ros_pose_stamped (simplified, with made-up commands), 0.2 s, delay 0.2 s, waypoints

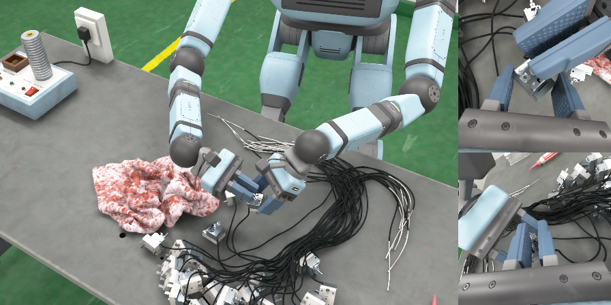R 816 -78 130, 26 92 -29, 91 -33 -26, 13. L 795 -58 86, 37 -57 -73, -81 -59 4, 53. Camera 1585 116 1041, -68 -21 -70, -26 97 -4
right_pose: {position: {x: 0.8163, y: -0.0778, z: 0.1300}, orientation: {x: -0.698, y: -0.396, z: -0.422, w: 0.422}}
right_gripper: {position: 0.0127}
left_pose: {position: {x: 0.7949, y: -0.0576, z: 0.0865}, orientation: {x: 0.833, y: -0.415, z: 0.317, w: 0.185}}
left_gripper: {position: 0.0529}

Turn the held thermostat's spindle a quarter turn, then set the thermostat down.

right_pose: {position: {x: 0.8170, y: -0.0738, z: 0.1280}, orientation: {x: -0.699, y: -0.394, z: -0.423, w: 0.421}}
right_gripper: {position: 0.0000}
left_pose: {position: {x: 0.7948, y: -0.0578, z: 0.0868}, orientation: {x: 0.832, y: -0.416, z: 0.315, w: 0.186}}
left_gripper: {position: 0.0430}
